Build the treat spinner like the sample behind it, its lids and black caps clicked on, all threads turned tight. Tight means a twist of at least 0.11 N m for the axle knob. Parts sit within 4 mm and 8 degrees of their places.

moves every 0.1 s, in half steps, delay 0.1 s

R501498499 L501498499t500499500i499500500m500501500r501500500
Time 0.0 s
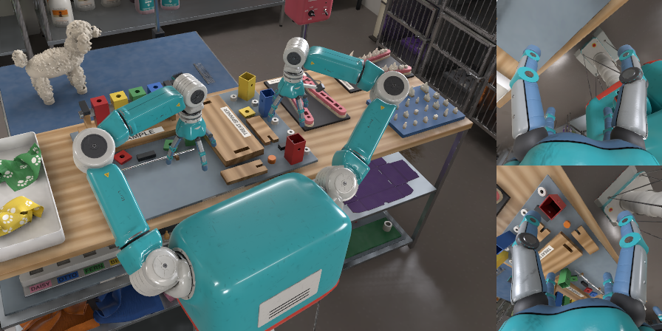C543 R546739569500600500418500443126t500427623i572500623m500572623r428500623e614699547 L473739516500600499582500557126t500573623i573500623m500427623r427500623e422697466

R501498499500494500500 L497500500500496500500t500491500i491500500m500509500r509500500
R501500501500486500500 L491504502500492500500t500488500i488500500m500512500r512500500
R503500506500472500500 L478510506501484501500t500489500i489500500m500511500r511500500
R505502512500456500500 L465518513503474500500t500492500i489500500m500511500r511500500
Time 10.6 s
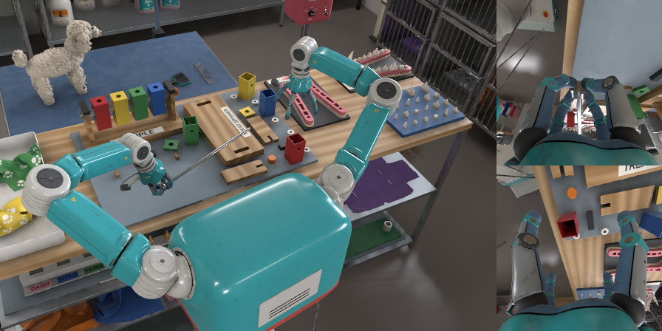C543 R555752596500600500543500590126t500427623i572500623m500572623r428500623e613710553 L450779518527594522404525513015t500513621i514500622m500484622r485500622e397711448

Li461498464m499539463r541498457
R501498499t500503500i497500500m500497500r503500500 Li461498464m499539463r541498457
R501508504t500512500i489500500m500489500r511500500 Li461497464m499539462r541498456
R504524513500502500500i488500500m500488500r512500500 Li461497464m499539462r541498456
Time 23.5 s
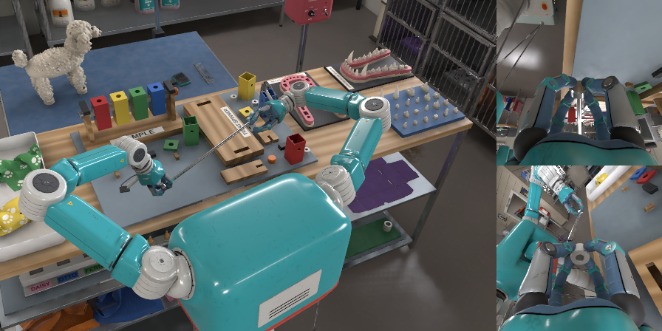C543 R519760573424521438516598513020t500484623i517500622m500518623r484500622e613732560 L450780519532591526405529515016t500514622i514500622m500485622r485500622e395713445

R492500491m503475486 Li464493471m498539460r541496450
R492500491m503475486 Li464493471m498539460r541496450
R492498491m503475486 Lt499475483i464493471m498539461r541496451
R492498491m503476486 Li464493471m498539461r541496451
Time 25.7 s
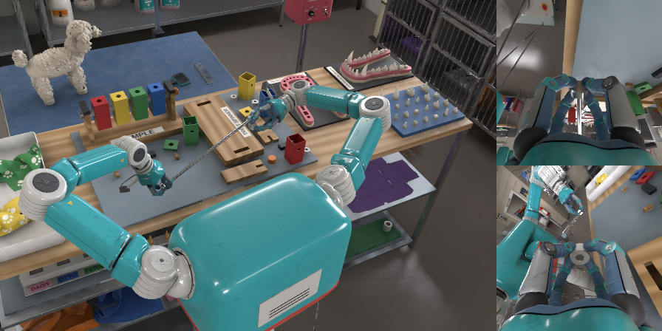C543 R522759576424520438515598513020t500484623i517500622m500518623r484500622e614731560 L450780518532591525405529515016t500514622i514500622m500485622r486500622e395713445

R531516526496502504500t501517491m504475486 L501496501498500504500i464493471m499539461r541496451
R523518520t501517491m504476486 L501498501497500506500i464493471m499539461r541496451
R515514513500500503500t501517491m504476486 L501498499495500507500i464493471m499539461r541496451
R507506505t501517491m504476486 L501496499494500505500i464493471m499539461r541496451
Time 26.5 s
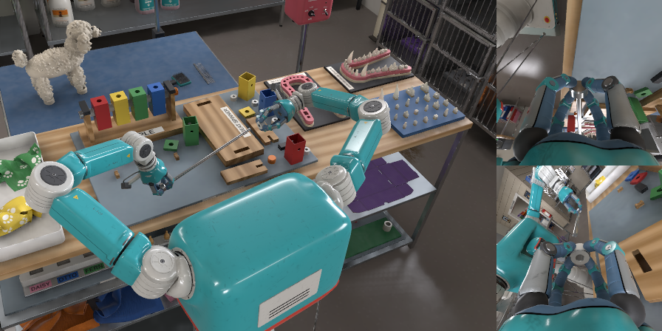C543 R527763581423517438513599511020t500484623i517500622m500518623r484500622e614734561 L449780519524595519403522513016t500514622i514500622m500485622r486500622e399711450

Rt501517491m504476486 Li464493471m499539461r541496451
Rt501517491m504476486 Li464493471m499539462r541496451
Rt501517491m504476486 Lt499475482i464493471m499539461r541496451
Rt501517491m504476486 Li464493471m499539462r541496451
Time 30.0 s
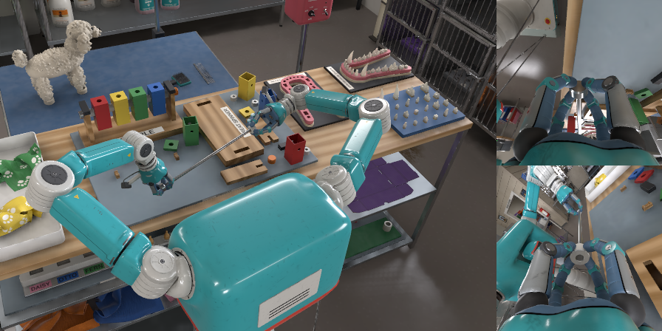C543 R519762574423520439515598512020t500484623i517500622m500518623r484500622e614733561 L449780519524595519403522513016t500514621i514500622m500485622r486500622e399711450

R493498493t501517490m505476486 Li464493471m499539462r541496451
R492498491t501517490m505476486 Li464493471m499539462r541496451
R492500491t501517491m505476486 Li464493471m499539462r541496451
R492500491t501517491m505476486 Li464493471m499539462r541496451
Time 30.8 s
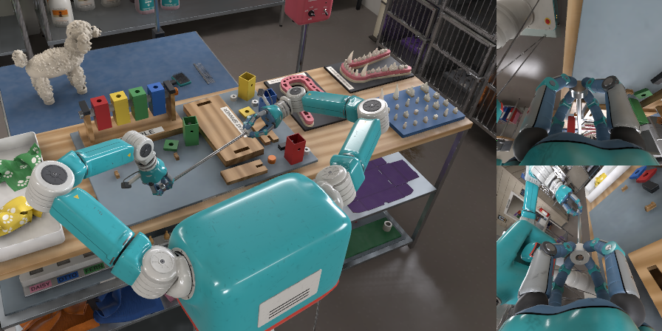C543 R515763572423520439515598512020t500484623i517500622m500518623r484500622e612734561 L449780519524595519403522513016t500514621i514500622m500485622r486500622e399711450

R492500491t501517491m505476486 Li464493471m499539462r541496451
R493500490t501517491m505476486 Li464493471m499539462r541496451
R495498491t501517491m505476486 Li464493471m499539462r541496451
R495498494t501517490m505476486 Li464493471m499539462r541496451
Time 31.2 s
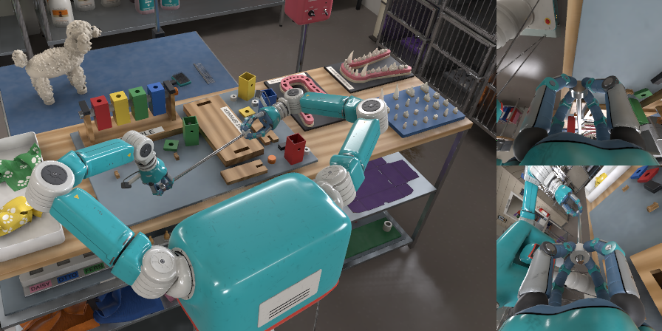C543 R514764570423520439515598512020t500484623i517500622m500518623r484500622e612734562 L449780519524595519403522513016t500514621i514500622m500485622r486500622e399711450

Rt501517490m505476486 Li464493471m499539462r541496451
Rt501517490m505476486 Li464493471m499539463r541496452
Rt501517491m505476486 Li464493471m499539463r541496452
Rt501517491m505476486 Li464493471m499539462r541496451
Rt501516491i477500486m503477487r519500489 Li464493471m499539462r541496451
Rt500508496i488500494m503488495r510500495 Li464493471m499539462r541496451
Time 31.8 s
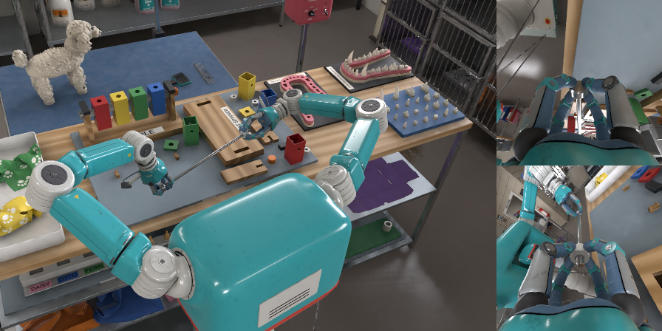C543 R513764570423520439515598512020t500484623i517500622m500518623r484500622e612734562 L449780519524595519403522513016t500514621i514500622m500485622r486500622e399711450

Rt500499500i500500501m500500501r500500501 L500498500i464493471m499539463r541496452
R506496500t500498500i502500500m500501500r499500500 Li464493471m499539463r541496452
R508496503t500498500i502500500m500503500r498500500 Li464493471m499539462r541496451
R518494511t500497500i503500499m500503499r497500499 Li464493471m499539462r541496452
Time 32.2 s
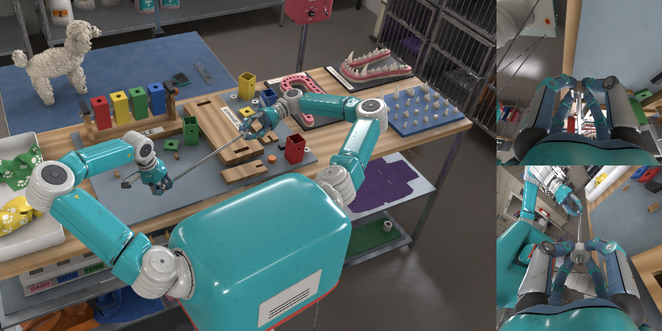C543 R514764570423520439515598512025t500482623i520500623m500520624r481500623e612734562 L449781519524595519403522513016t500514621i514500622m500485622r486500622e399711450

R527490518t500491500i509500500m500509500r491500500 Li464493471m499539462r541496451
R533488524t500483500i517500500m500516499r483500500 Li464493471m499539463r541496452
R533490524t500483500i516500501m500516500r483500501 Li464493471m499538463r541496452
R527492518r487500500 Li464493471m499538463r541496452
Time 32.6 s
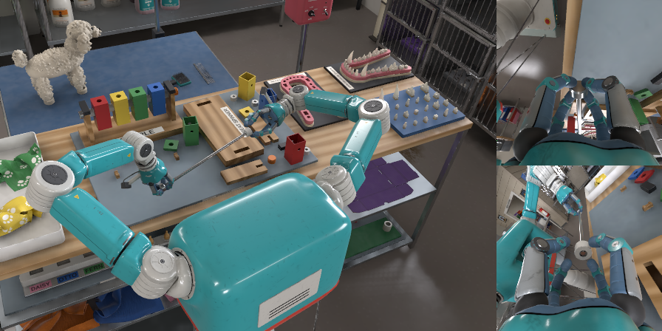C543 R520762575423520439515598512053t500467623i533500623m500533623r468500623e614734561 L449781519524595519403522513016t500514621i514500622m500485622r486500622e399711450

R518494511i506500500r493500500 Li464493471m499539463r541496452
R510494505 Li464493471m499539463r541496452
R503496500 Li464493471m499539463r541496452
Li464493471m499539463r541496452
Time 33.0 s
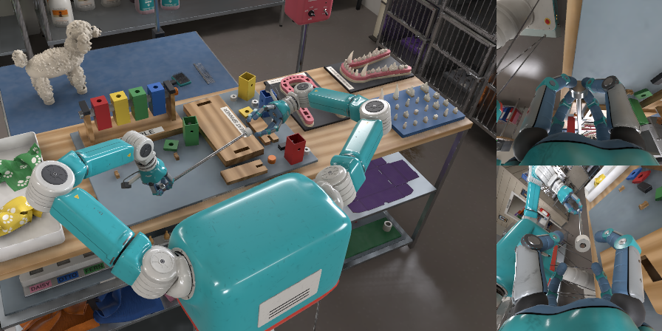C543 R522762577423520439515598512063t500462623i539500623m500538623r461500623e614734560 L449781519524595519403522513016t500514621i514500622m500485622r486500622e399711450

Li464493471m499539463r541496452
Li464493471m499539463r541496452
Li464493471m499539463r541496452 B500500504
Li464493471m499539463r541496452 B500500515
Li464493471m499539463r541496452 B500500531
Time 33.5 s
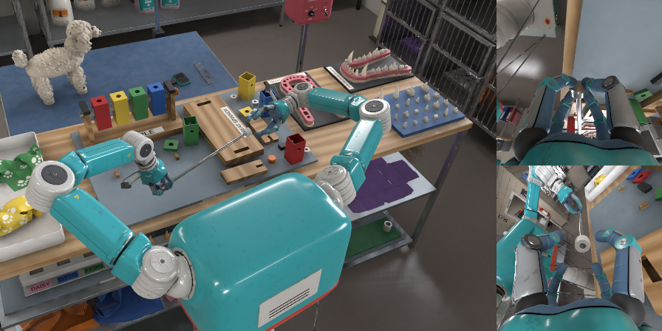C543 R521762578424519438515598513063t500462623i539500623m500538623r461500623e613734562 L448781518523595519403522512016t500514621i514500622m500485622r486500622e399711449

Li464493471m499539463r541496452 B500501546
R499498499 L499496496i464493471m499539463r541496452 B500502556
R496498501 Li464493471m499539463r541496452 B500504564
Li464493471m499539463r541496452 B500506570
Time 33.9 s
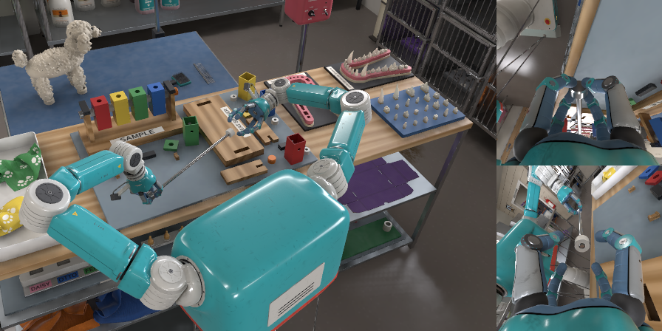C543 R500762576435519426513598515063t500462623i539500623m500538623r461500623e594734575 L439780506520595523402521496016t500514621i514500622m500485622r486500622e401711429

Li464493471m499538463r541496452 B500508570
L500496500i464493471m499539463r541496452 B500511567
Li464493471m499539463r541496452 B501513562
Li464493471m499539463r541496452 B501516554
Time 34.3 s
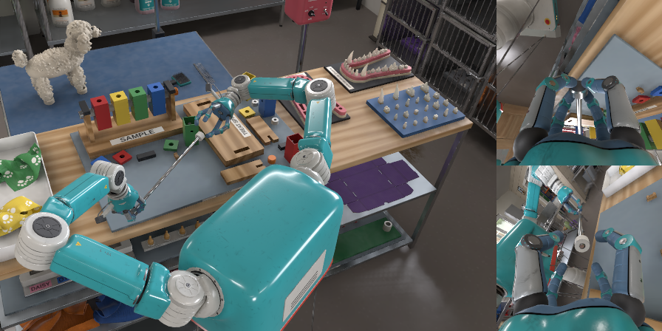C543 R476761570452520415509598517063t500462623i539500623m500538623r461500623e567734588 L429780488515595526405521476016t500514621i514500622m500485622r486500622e408711406

Li464493471m499539463r541496452 B502518543
R503498500 Li464493471m499538463r541496452 B502519530
Li464493471m499538463r541496452 B502521513
R506498500 Li464493471m499539463r541496452 B497522503
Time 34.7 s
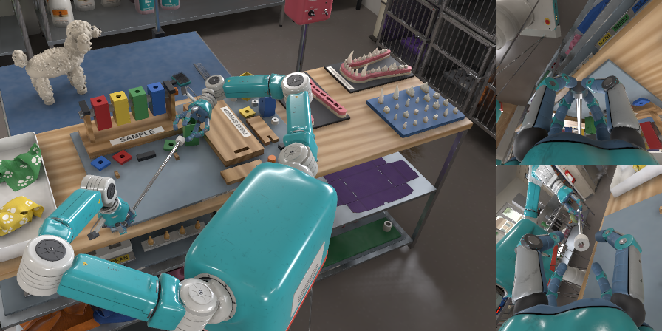C543 R464762566460520411508598518063t500462623i539500623m500538623r461500623e554734592 L426781480513595527408522467016t500514621i514500622m500485622r486500622e413711396

L506494500i464493471m499538463r541496452 B485522500
L510492499503502500500i464493471m499538464r541496452 B470520514
L506492495i464493471m499538464r541496452 B457517524
Li464493471m499539463r541496452 B450516524
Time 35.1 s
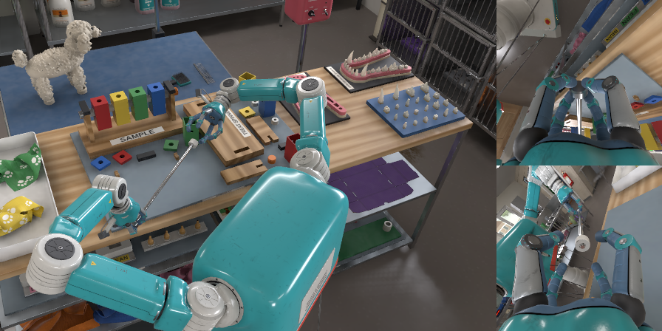C543 R480762561456520412509598518063t500462623i539500623m500538623r461500623e571734584 L438780478514595527406522472016t500514621i514500622m500485622r486500622e421711394

Li464493471m499539463r541496452 B447515524
Li464493471m499539463r541496452 B448514524
Li464493471m499539463r541496452 B453513524
Li464493471m499538463r541496452 B463513524
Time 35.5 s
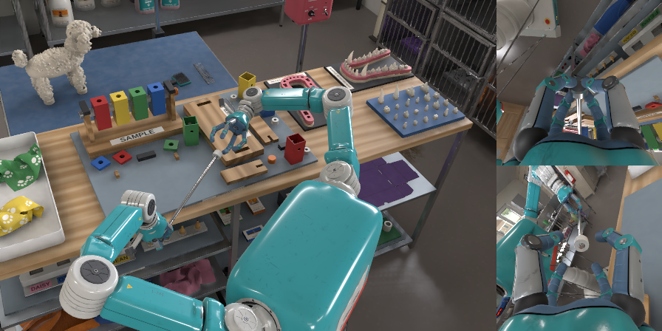C543 R500761549456520412508598518063t500462623i539500623m500538623r461500623e590734573 L458780466514595527406521472016t500514621i514500622m500485622r486500622e440711382

R499498501 Li464493471m499539463r541496452 B477513523
Li464493471m499539463r541496452 B491513525
Li464493471m499539463r541496452 B503513530
Li464493471m499539463r541496452 B512513526
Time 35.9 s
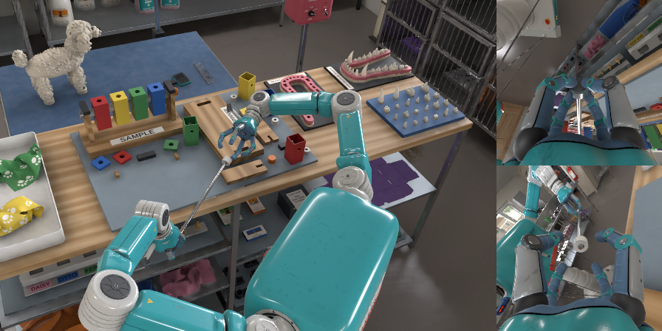C543 R497761543461519410507598518063t500462623i539500623m500538623r461500623e586734572 L460780457512595528408521467016t500514621i514500622m500485622r486500622e448711373

Li464493471m499539463r541496452 B519514518
R501500504 Li464493471m499538464r541496452 B527515513
Li464493471m499538463r541496452 B533515520
R496498498 Li464493471m499539463r541496452 B539516530
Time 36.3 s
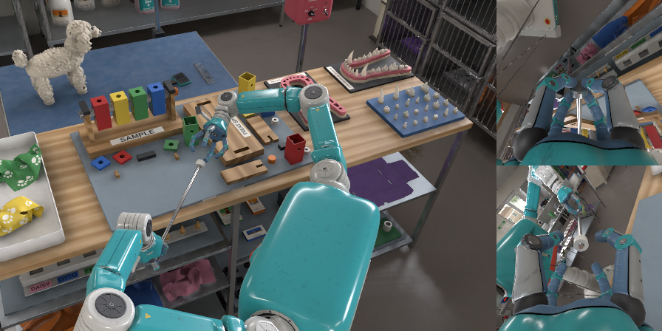C543 R478761541471519406505598519063t500462623i539500623m500538623r461500623e567734577 L450780451509595529412521457016t500514621i514500622m500485622r486500622e447711367

L497498497i464493471m499539463r541496452 B544517538
Li464493471m499538464r541496452 B550518544
Li464493471m499538463r541496452 B554520550
Li464492471m499539463r541496452 B556521554
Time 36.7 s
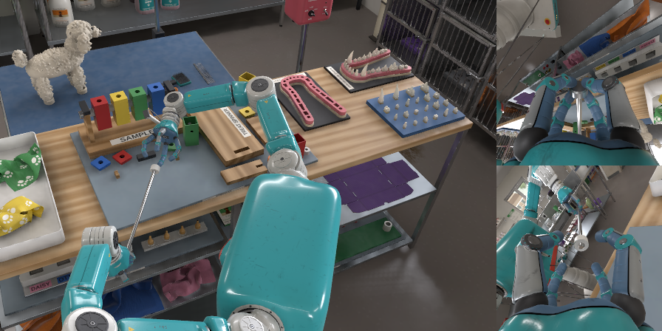C543 R435761530491519402502598519063t500462623i539500623m500538623r461500623e511734585 L426780437503595530423521440016t500514621i514500622m500485622r486500622e440711353

R500498497 Li464492471m499539463r541496452 B558522557
Li464492471m499538464r541496452 B560524557
Li464492471m499538464r541496452 B560526558
R499498499 Li464492471m499539463r541496452 B559528558
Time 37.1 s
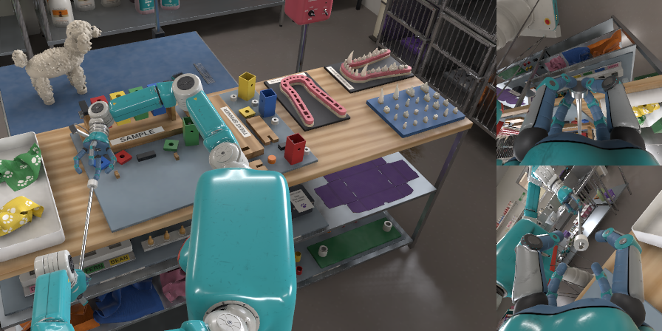C543 R389761508514519403497598519063t500462623i539500623m500538623r461500623e450734579 L403780416496595530439521424016t500514621i514500622m500485622r486500622e436711337

Li464492471m499539463r541496452 B557529554
Li464492471m499538464r541496452 B555531549
Li464492471m499538464r541496452 B551533546
L501496499i464492471m499539463r541496452 B547534542
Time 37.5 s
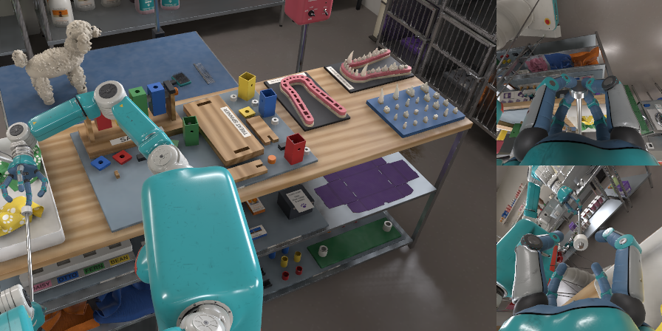C543 R352762479535519408493598518063t500462623i539500623m500538623r461500623e396734562 L385781392489595528458522412016t500514621i514500622m500485622r486500622e436711323

Li464492471m499539463r541496452 B542536534
Li464492471m499538463r541496452 B536538526
R504496502 Li464492471m499538464r541496452 B529539518
R506496503 Li464492471m499538464r541496452 B522541509
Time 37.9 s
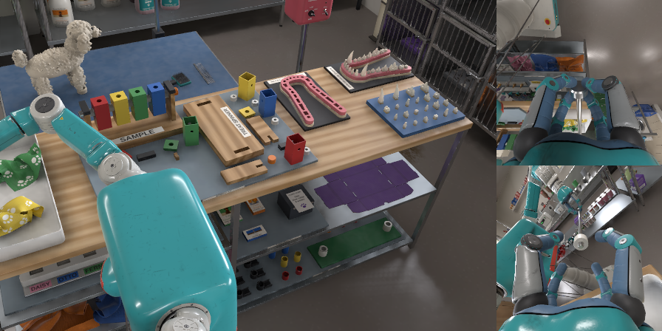C543 R329762454549520415490598517063t500462623i539500623m500538623r461500623e360734543 L376781373485595527472522407016t500514621i514500622m500485622r486500622e437711313

Li464492471m499539463r541496452 B516542500
Li464492471m499539463r541496452 B508543491
L503494503i464492471m499538464r541496452 B500544483
Li464492471m499538464r541496452 B492544484
